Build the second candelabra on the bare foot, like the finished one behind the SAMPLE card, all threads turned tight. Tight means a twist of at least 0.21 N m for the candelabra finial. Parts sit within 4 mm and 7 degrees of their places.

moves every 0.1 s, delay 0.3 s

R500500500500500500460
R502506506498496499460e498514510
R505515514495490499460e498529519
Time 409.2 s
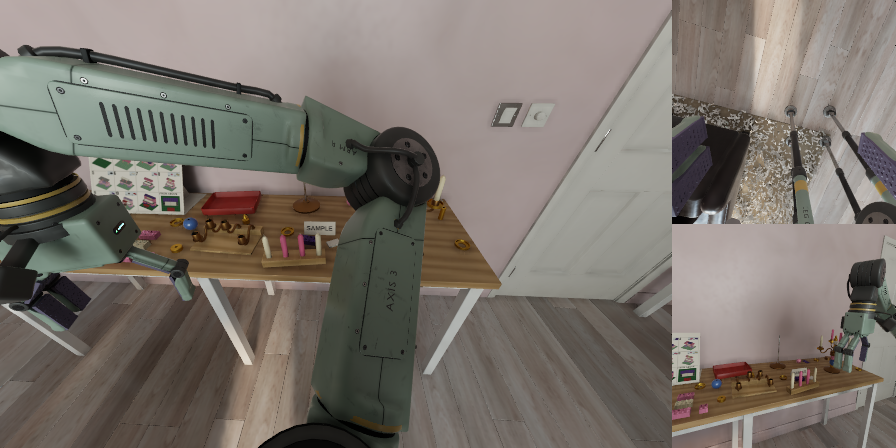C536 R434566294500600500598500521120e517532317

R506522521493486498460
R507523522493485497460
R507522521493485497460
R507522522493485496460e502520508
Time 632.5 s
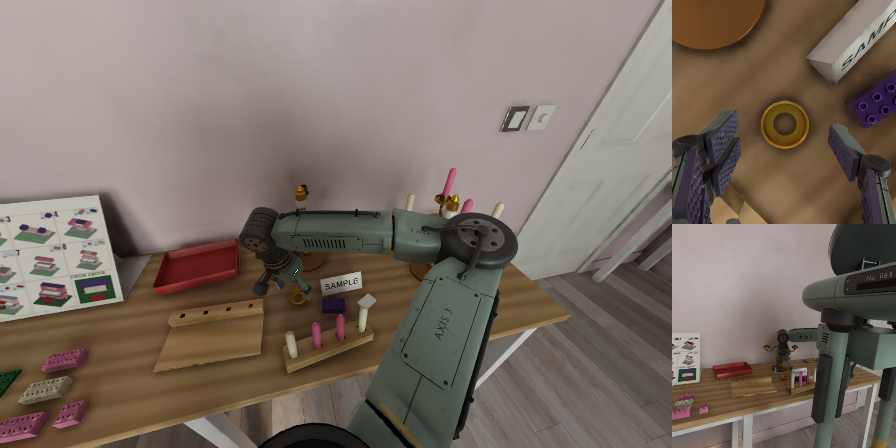C536 R473628348513597520584500446078e552561312

hold
R500511500500499500486e499501501
R500520500
R500520500
R500513500
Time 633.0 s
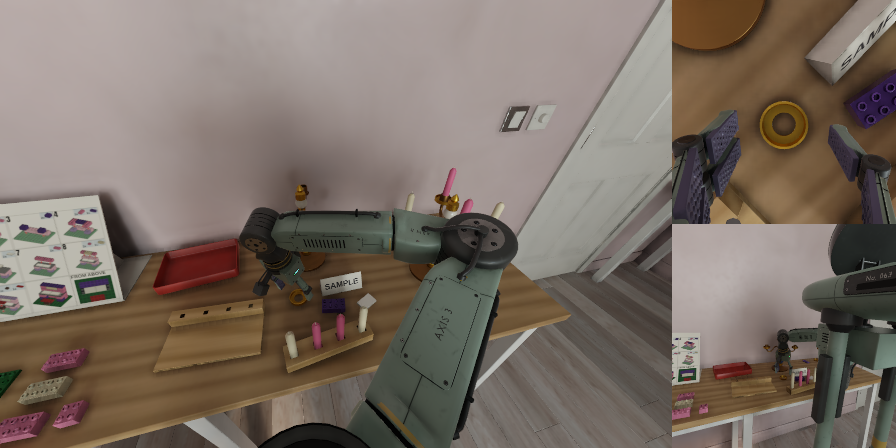C536 R473628348513597520584500446078e552561313

R500506500
hold
hold
R500500500500500500477
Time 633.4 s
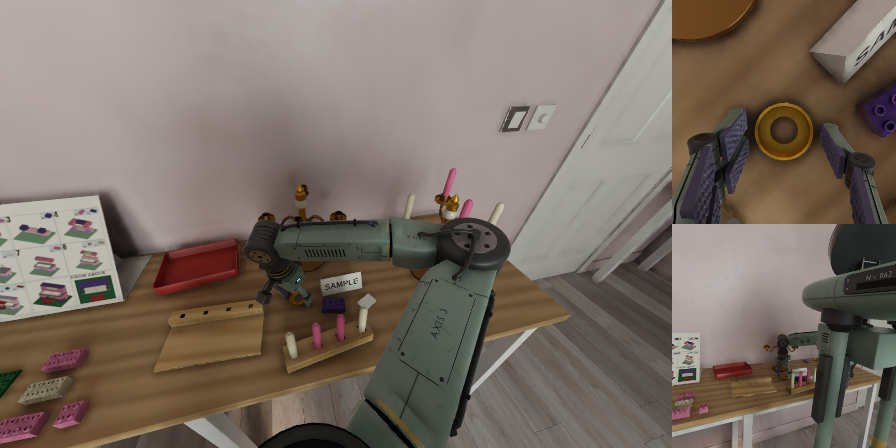C536 R473636348513597520585500447064e552564313

hold
hold
hold
hold
hold
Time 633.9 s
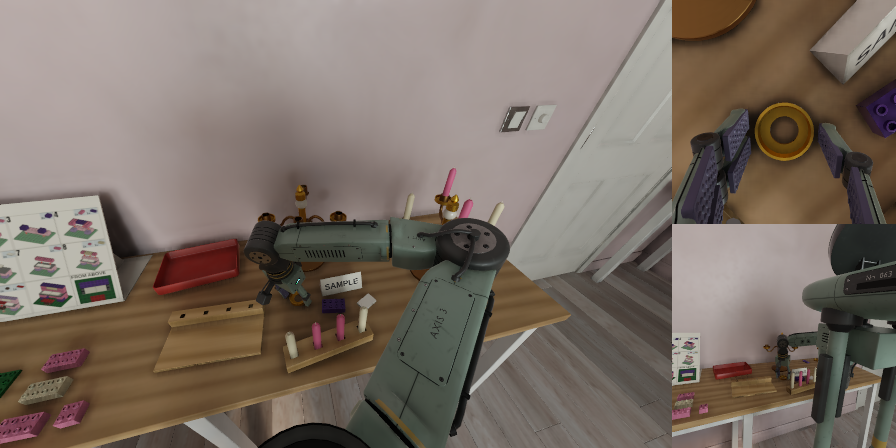C536 R473636348513597520585500447058e552564314

hold
hold
R500487500
R500472500
R500460500500496500500e502480492
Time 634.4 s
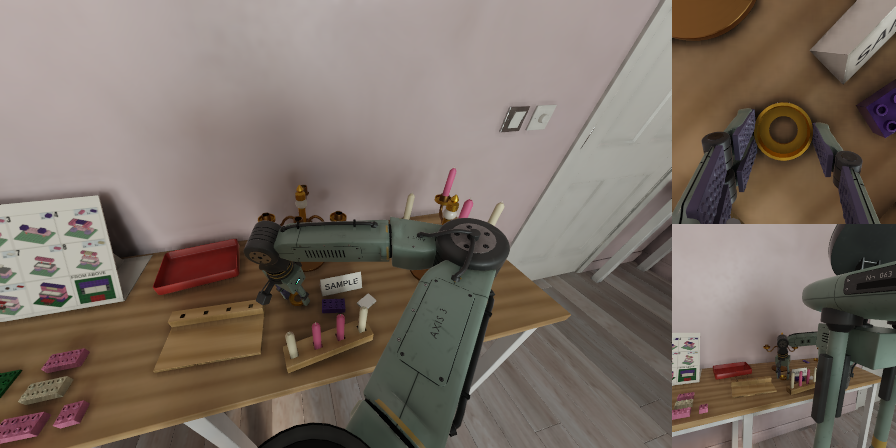C536 R473636348513597520585500447050e552564314

R500453500500492500500e503478490
R500447500500489500500e502478489
R500447500500488499500e502481490
R500446500500487499500e501482491
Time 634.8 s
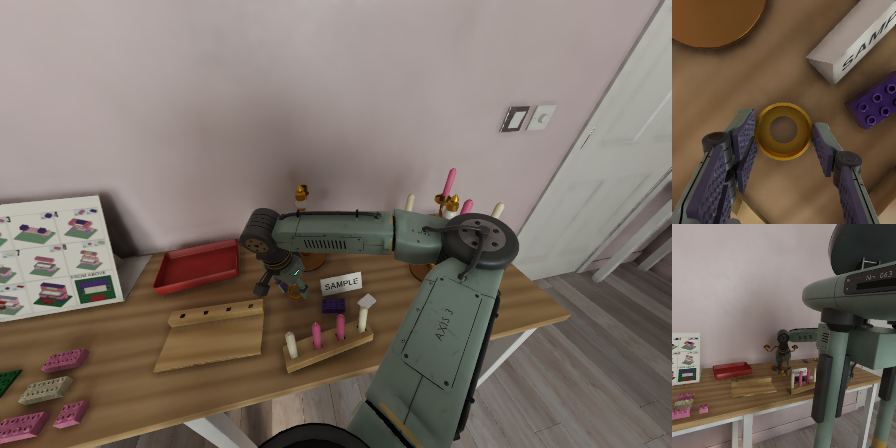C536 R473623348512597521587500450050e553557310

R500446501500487500500e500484492
R500445501500488500500e498484493
R499447502500488500500e495485495
R499446507500487500500e492485498
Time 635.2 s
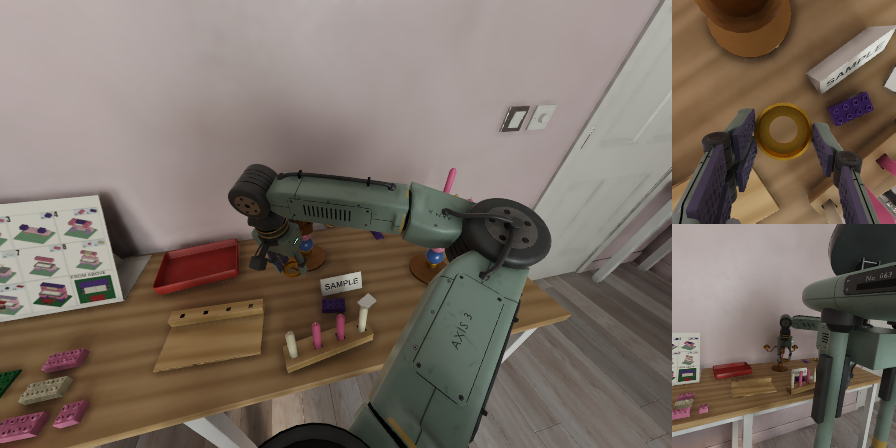C536 R473600348508597523594500467050e553549306

R500449514500487499500e489487502
R501455526500488499500e486489506
R501462537500488500500e482492510
R501473545500488500500e481497513
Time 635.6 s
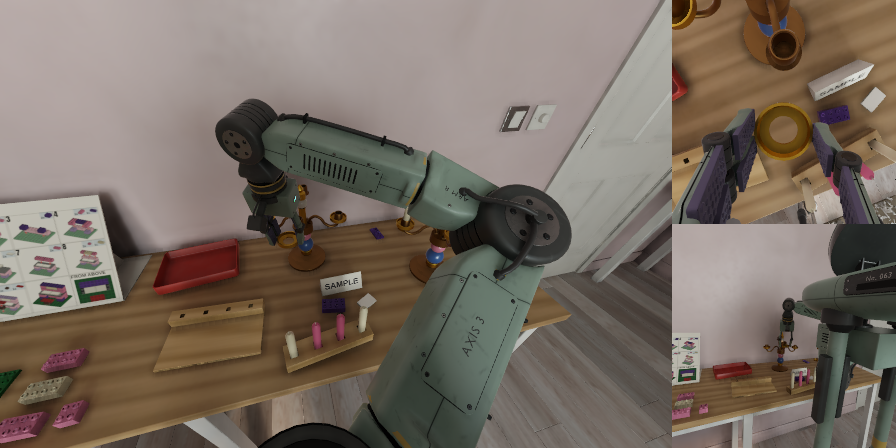C536 R472579349504597524598500482050e552545305

R502482551501488500500e479500516
R502488554501488500500e477502517
R502491557501487500500e474503518
R502494556502487499500e471502518
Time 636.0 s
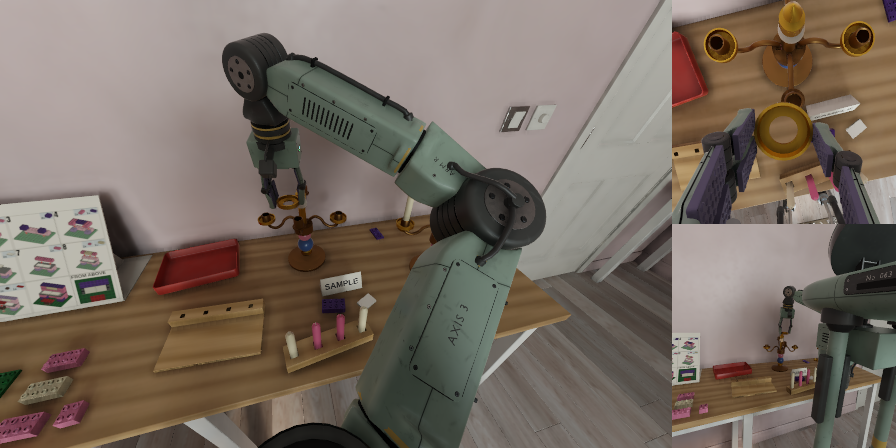C536 R473562363500597523600500501050e544541309

R502496556502488499500e467502518
R502504556502488500500e466505518
R502514552502488500500e468509517
R502529542502488499500e481515514
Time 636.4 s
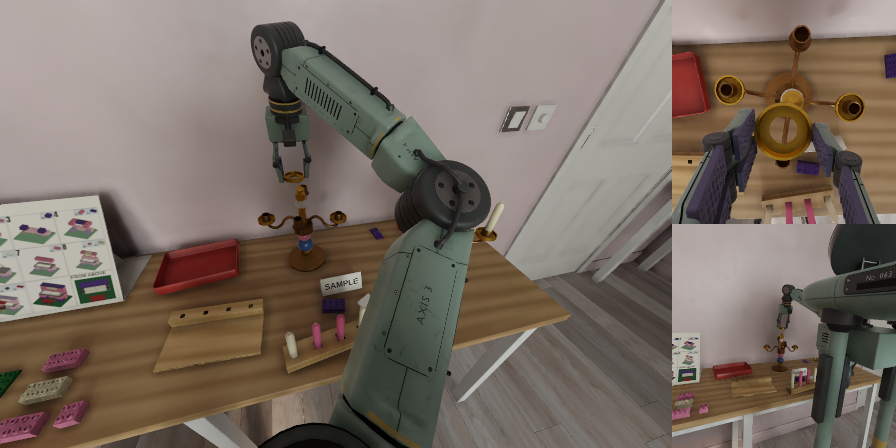C536 R474557388495597522598500522050e529542318

R501539530501489499500
R501537517501491500500
R501529507501493500500
R501516502
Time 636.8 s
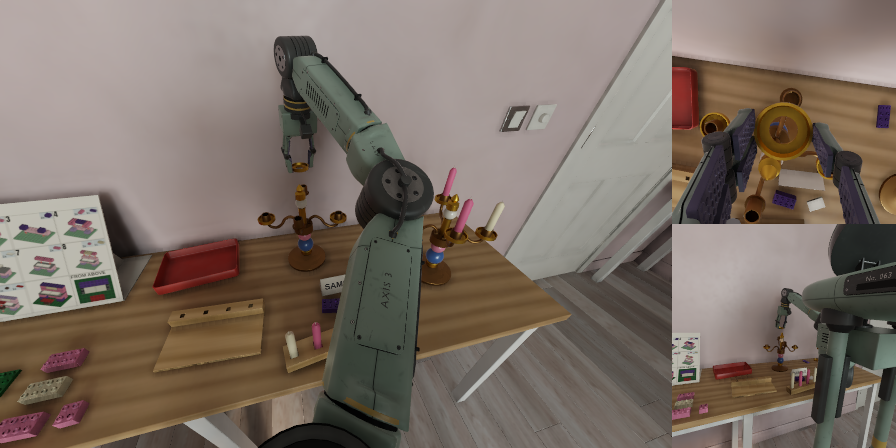C536 R475562406491597522593500537050e520545324

hold
hold
hold
R499504501498500500500
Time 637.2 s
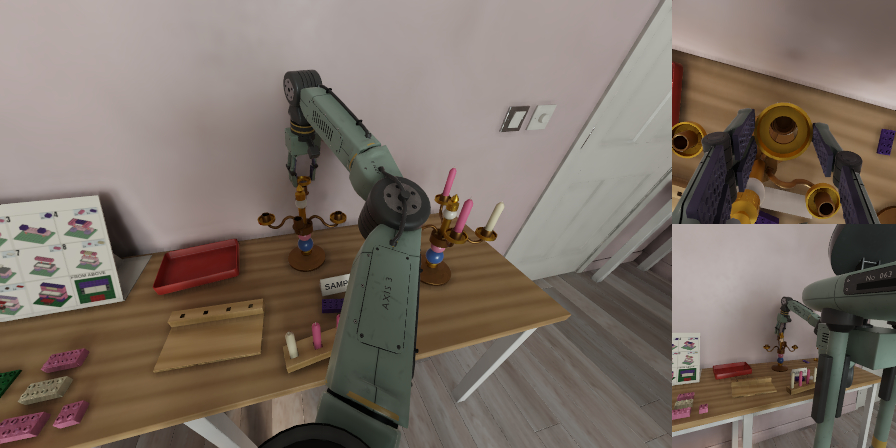C536 R475575411489597522589500546050e523553326

R499507502496500500500
R499509502
R500509501
R501512500
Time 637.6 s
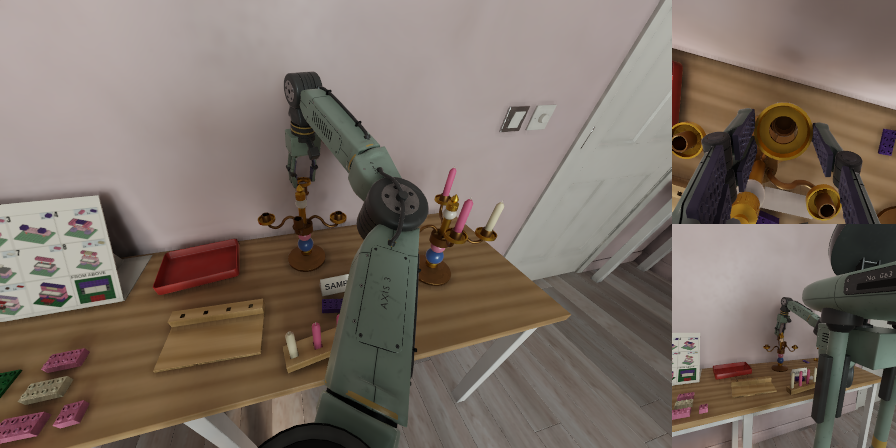C536 R475576411489597520589501546050e522553326

R501514499
R500513499
R500508499
R500503500
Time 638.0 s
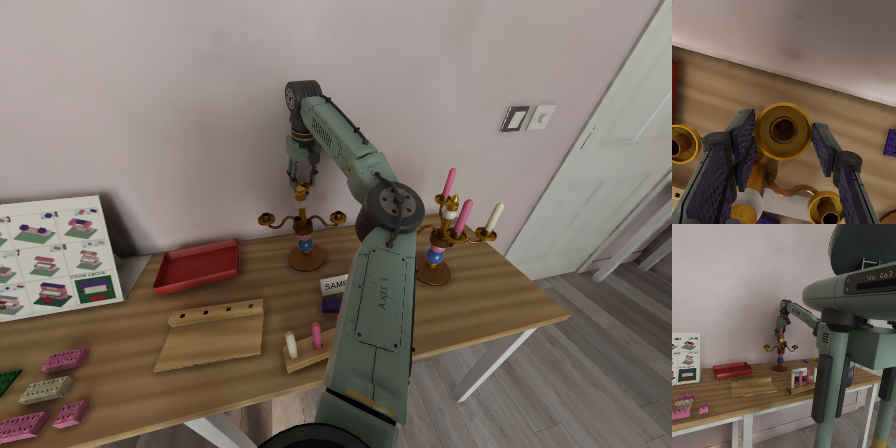C536 R475580411489598519589501546050e522555327

R500501500e500498500
Re500496499
hold
hold
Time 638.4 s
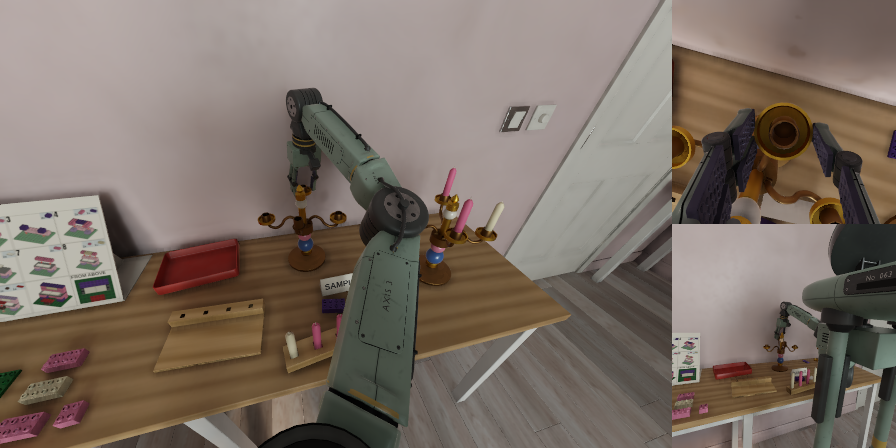C536 R475583411489598518589501546050e524557327

R500500500500500500520
hold
hold
hold
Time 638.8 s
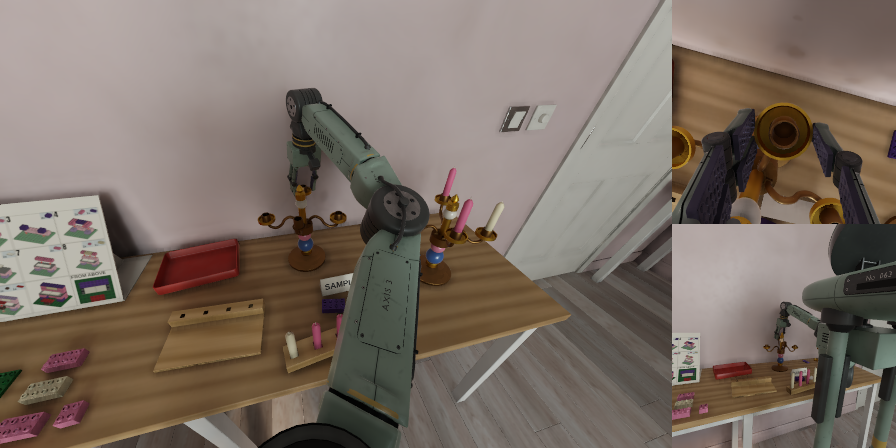C536 R475583411489598518589501546050e524556327

hold
hold
hold
hold
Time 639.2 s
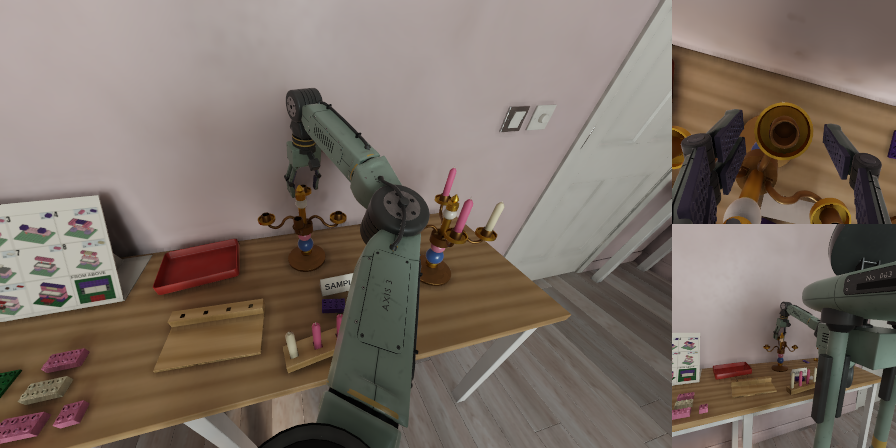C536 R475583411489598519589501546070e524556327

R501484499
R502468497500500500508
R502459492
R502461486
R506470475e514483489
R509480464e531489484
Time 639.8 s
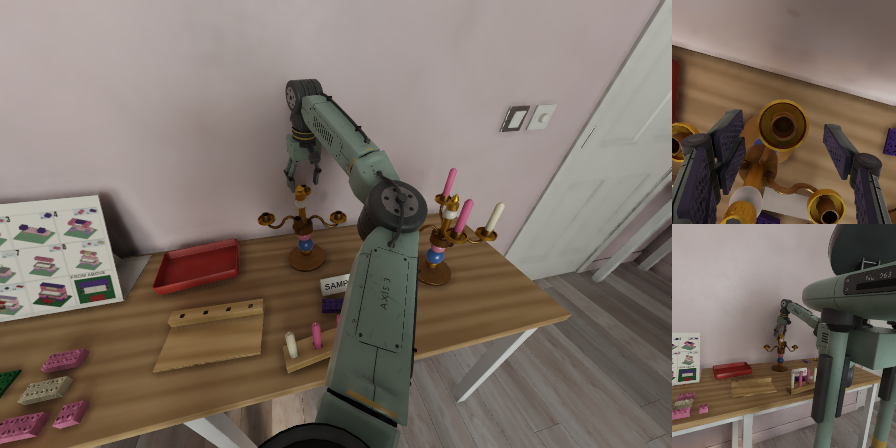C536 R476577411489598518589501546070e522553326

R510488459e537495483
R509494461e533499485
R507497469
R505499477
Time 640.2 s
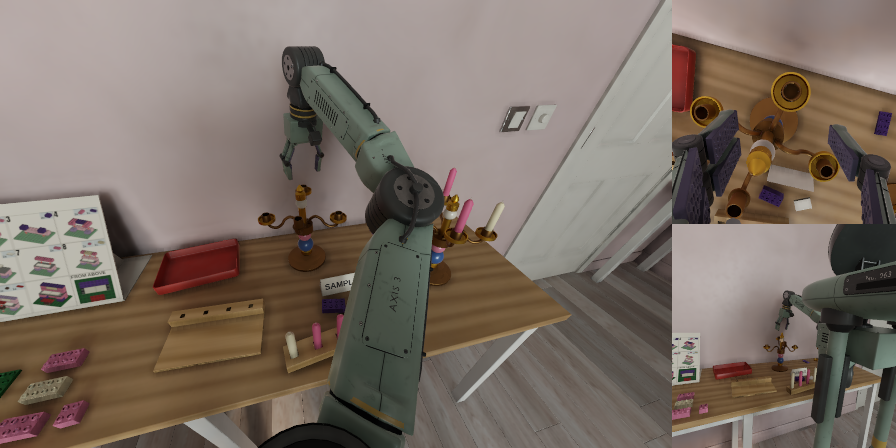C536 R478564400489598519589501546078e527547322

R503500488
hold
R500500500
hold
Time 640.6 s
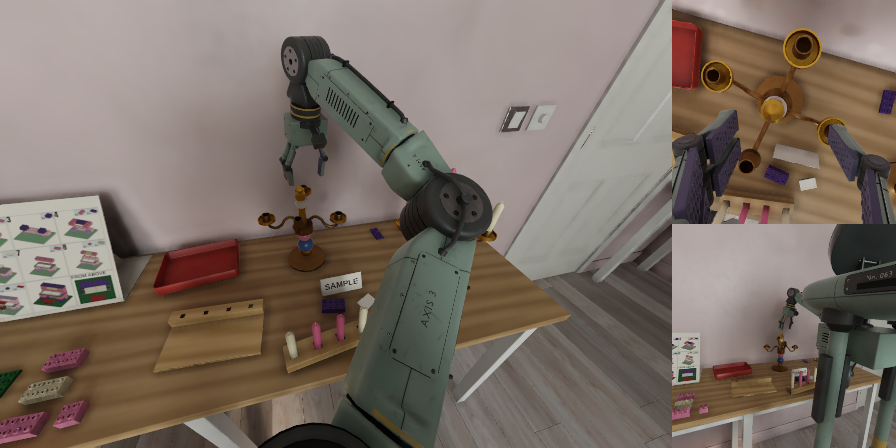C536 R481561387489597519589501546078e539547316

hold
hold
B500499500
B500497500
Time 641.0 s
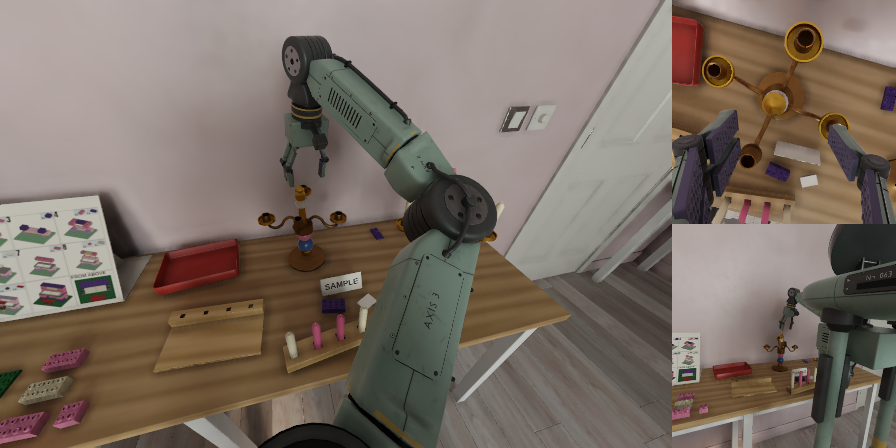C536 R481562386489598519589501546078e539547316

B501494500
B501491500
B502488500
B502485500
R500500500 B502481500
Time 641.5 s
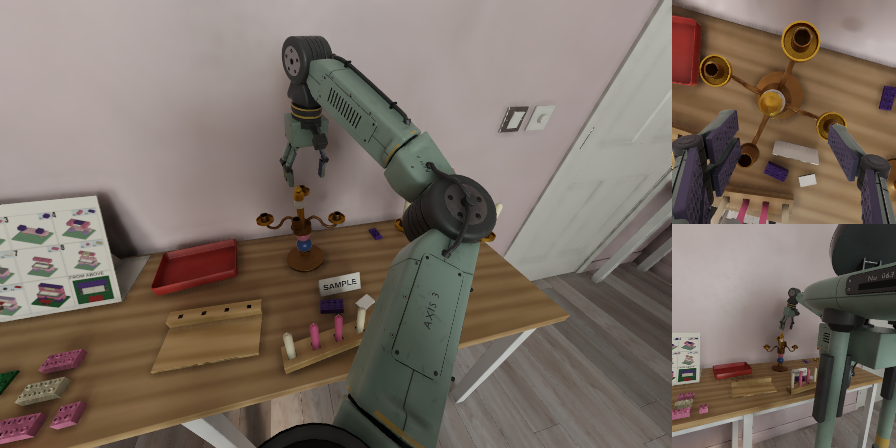C536 R481562386489598518589501546078e539547316

B503479500
B503476500
B504474499
B504471499
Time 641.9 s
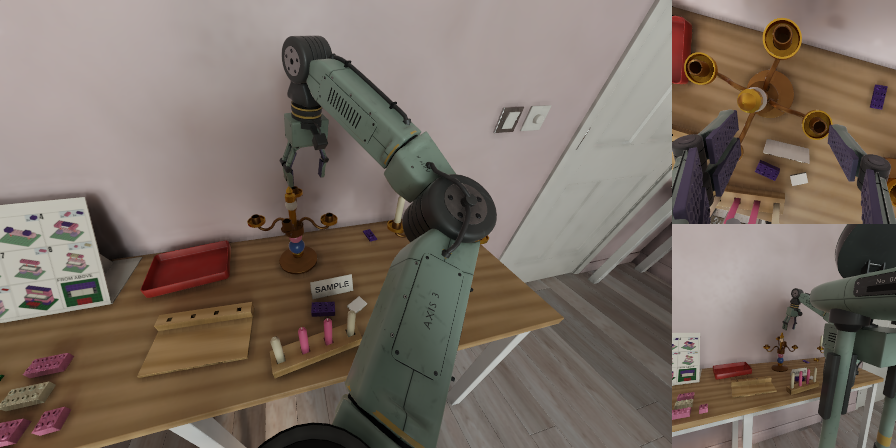C536 R481562386489598519589501546078e538547315

B504469500
B504466500
B505464500
B505462500
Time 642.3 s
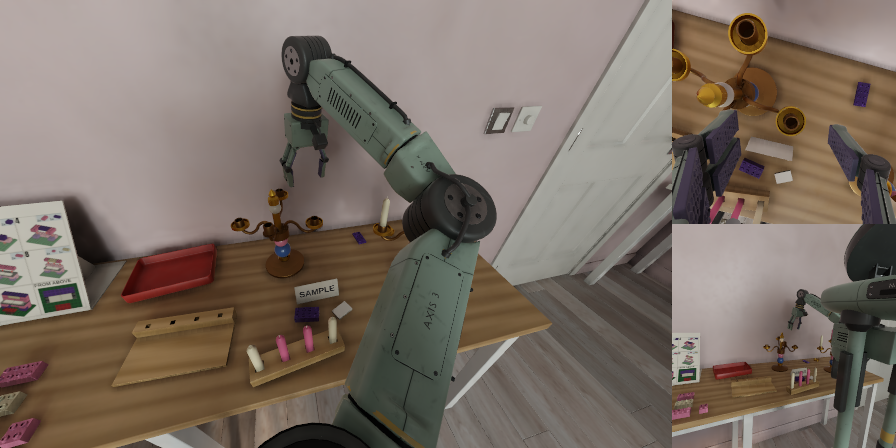C536 R481562386489598518589501546078e537547315

B505460500
B505459500
B505458499
B506457499
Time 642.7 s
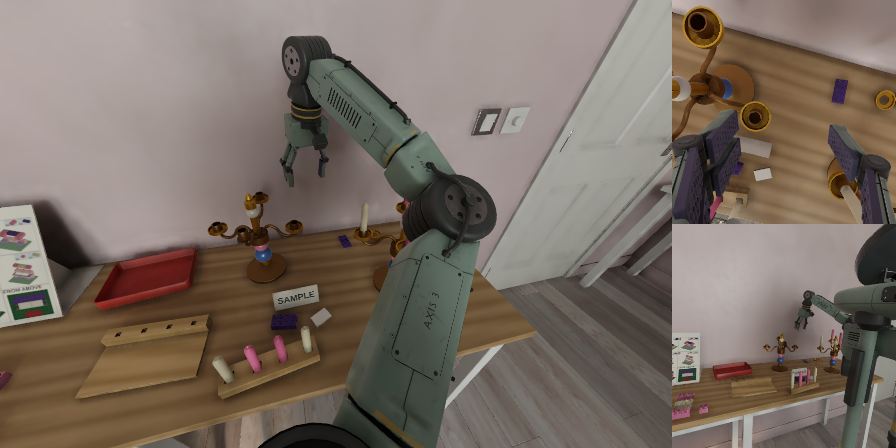C536 R481562386489598518589501546078e537547315

B506455500
B506454500
B506454500
B506454499
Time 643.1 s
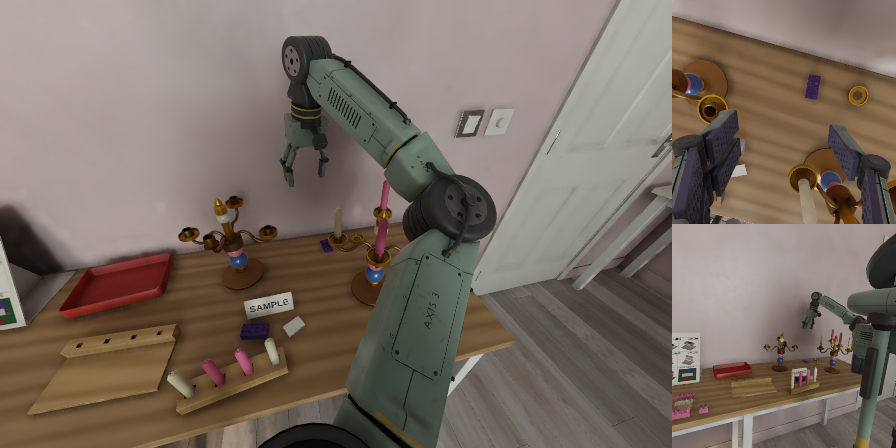C536 R481561386489598519589501546078e537547315

B506454499
B506454500
B506454500
B506454500
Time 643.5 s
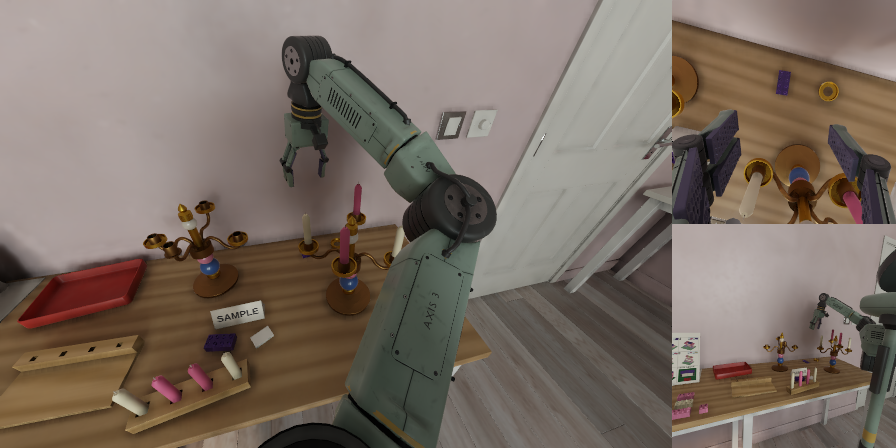C536 R481562386489598518589501546078e537547315

B506455500
B506457500
B505458499
B505458499
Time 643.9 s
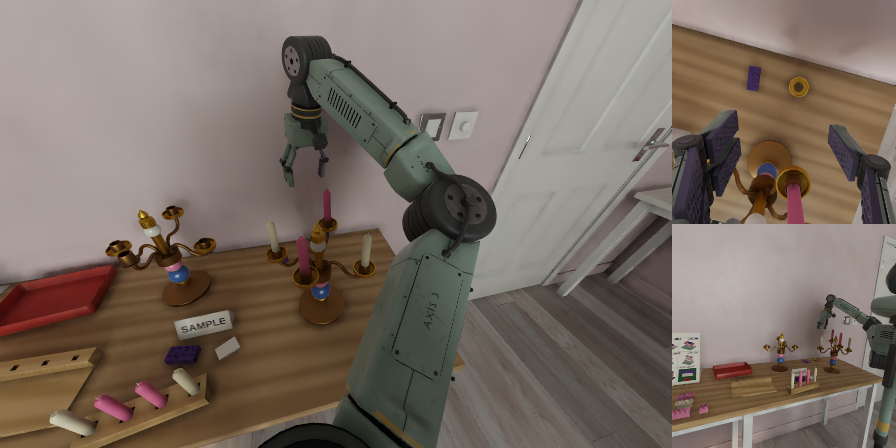C536 R481562386489598518589501546078e537547315

B505459500
B505461500
B505464500
B505467500
